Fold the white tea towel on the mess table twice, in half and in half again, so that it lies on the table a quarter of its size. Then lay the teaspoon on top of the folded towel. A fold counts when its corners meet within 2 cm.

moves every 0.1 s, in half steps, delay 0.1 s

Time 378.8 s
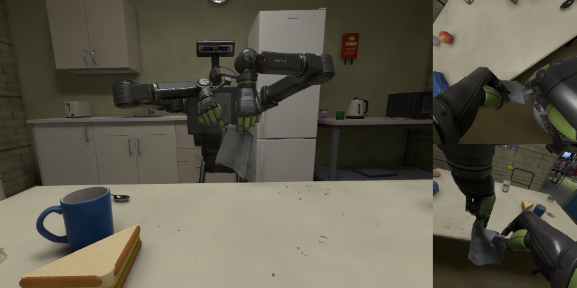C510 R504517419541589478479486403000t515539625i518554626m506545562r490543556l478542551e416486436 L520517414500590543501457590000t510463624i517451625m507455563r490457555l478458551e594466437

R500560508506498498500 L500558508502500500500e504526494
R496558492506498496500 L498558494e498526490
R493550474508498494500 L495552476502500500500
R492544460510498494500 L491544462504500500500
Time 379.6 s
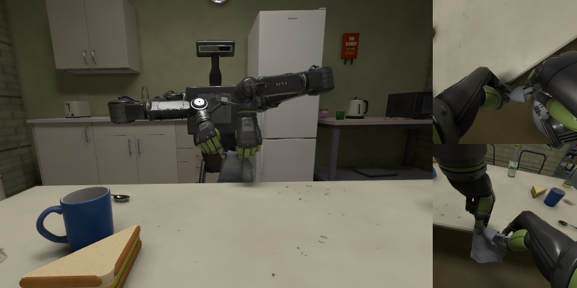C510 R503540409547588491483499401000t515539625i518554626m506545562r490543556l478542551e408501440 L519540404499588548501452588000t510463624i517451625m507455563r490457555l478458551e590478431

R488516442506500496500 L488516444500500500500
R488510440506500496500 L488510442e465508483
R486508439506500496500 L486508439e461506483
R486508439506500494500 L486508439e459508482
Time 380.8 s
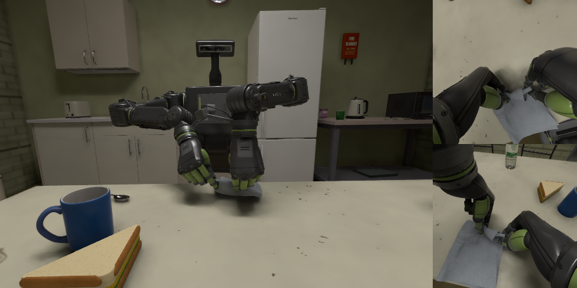C510 R496549372553585504486513402000t515539625i518554626m506545562r490543556l478542551e411502439 L511548367500588548501452588000t510463624i517451625m507455563r490457555l478458551e564486422

R493510472 L493510472
R495510474502502500500 L495510476
R499506486 L499506486
L500500496
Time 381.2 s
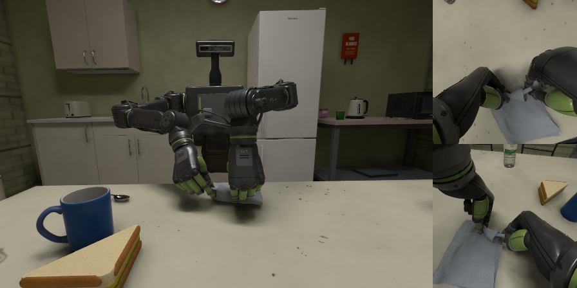C510 R494552365554584505486515402000t515539625i518554626m506545562r490543556l478542551e414503438 L510551360500588548501452588000t510463624i517451625m507455563r490457555l478458551e555490421

R500496502
hold
hold
Rt501514495i501487495m500500501r499500501 L500496500t506485496i502513495m500500501r500500501l500500501
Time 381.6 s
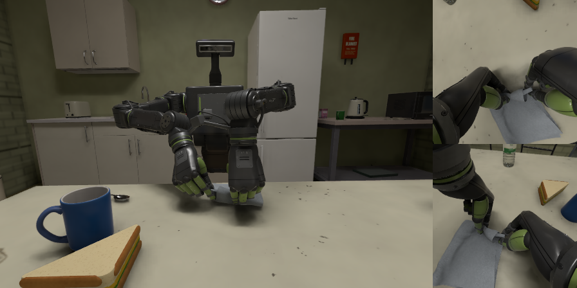C510 R494552365554584505485515402000t515539625i518554626m506545562r490543556l478542551e415504437 L510551360500588548501452588000t510463624i517451625m507455563r490457555l478458551e554490421

R500496500t500504498i499496498m500499505r500499502l501498502 Lt505494498i500502499m500501504r500500503l501502502
R500494498t500492499i498508499m500499508r500499505l501498506 L498496498t505506500i498488501m500501509r500502508l500501504
R500492496t500487499i498513499m500499510r500498506 L498494496t505510500i498482501m500499508r500502506l500502505
R496488496t501486499i499514499m500499506r500499504l500499504 L500490494t505511500i498480499m500500506l500501504
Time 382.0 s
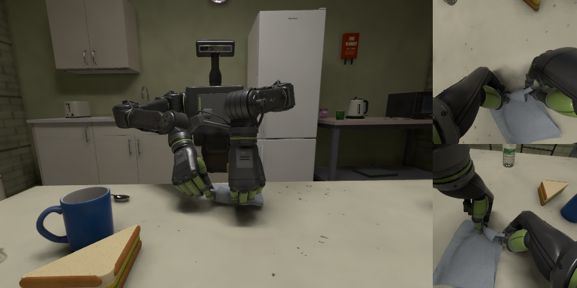C510 R494552364554584505485515402000t515539625i516555626m507544567r490542558l479540553e415503437 L510551359500588548501452588000t511464624i517449625m507456567r490458559l478460553e553490421

R490484496t500492500i499509500m500499504 L500484492t501507500i499489499r500500502
R482476497i500503500m500500502r500500502l500500502 L498474488i500497500r500500502l501500502
R474468501 L499464486498500500500m500500502
R466470507498500504500r500500502 L506458490492500500500r500500502l500500502
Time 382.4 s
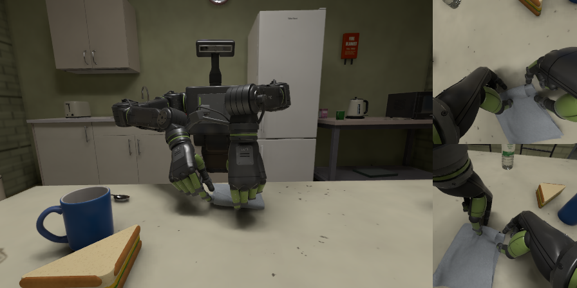C510 R492549363554584505485515402015t515526624i515568625m507543574r490541562l478539557e414502437 L510548356499588548501452588015t515474624i515431625m507456573r490459564l478461557e549490421

R462474511498498508500r500500502l501500501 L518454499484500499500l500500502
R447470514495500514500 L542450506478500499500e594456508
R433464518495500518500r500499501 L562450514474500501500e615454516
R423466519495500520500r500499501 L577464521478500501500e615468524
